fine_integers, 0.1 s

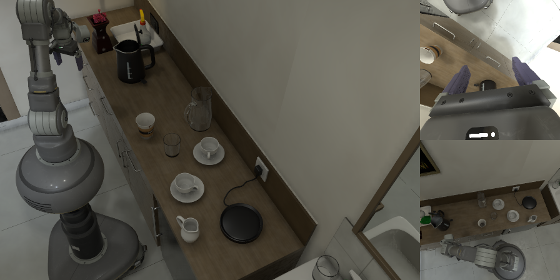R 434 171 337, 0 0 -100, 0 100 0, 94. Camera -773 -796 1530, 63 16 -76, 30 -95 6
43433,17102,33697,10,-31410,10,9400

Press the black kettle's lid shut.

43453,17108,30663,7,-31423,3,9400
